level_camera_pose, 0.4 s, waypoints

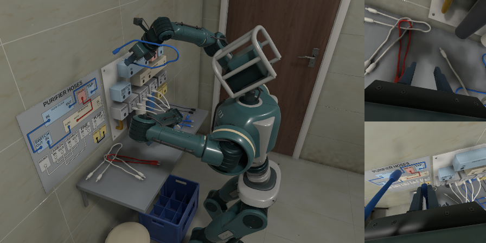R -200 393 1001, -67 68 30, 39 -2 92, 13. L -148 836 1080, -58 79 19, 31 0 95, 46. Base. Camera 1763, 1 56 83, 100 -1 0
R450598500433568530539498592013 L463709520442579519531500595046 B500500500

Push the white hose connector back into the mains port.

R450598500433568530539498592000 L451716533442579519531500595046
